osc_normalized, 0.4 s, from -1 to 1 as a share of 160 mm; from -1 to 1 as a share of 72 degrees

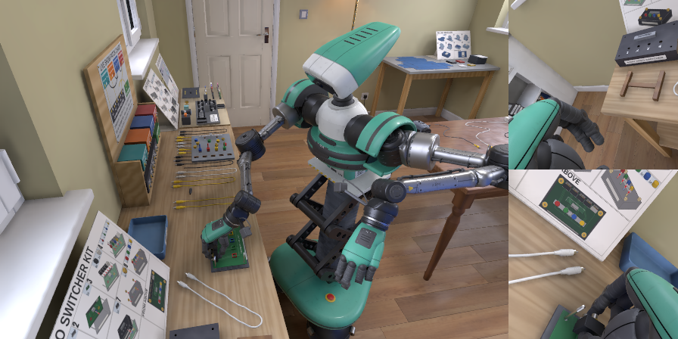R 610 74 35, 3 0 -100, 93 -36 3, 6, tips 15 32 124, 16 61 125, 7 45 63, -10 43 56, -22 41 51. L 418 429 203, 1 0 -100, -92 -39 -1, 22, tips 15 -28 124, 24 -65 125, 7 -65 125, -10 -40 66, -21 -39 59. Base. Camera 855 729 805, -43 -72 -54, -86 51 1

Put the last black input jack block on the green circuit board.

[0.003, -0.002, 0.077, 0.000, 0.000, 0.000, 1.00, 0.000, 0.000, 0.000, 0.000, 0.000, 0.000, 0.000, 0.000, 0.000, 0.000, 0.000, 0.000, 0.000, 0.000, 0.000, 0.000, 0.000, 0.000, 0.000, 0.000, 0.000, 0.54, 0.000, 0.000, 0.000, 0.000, 0.000, 0.000, 0.000, 0.000, 0.000, 0.000, 0.000, 0.000, 0.000, 0.000, 0.000, 0.000, 0.000, 0.000]
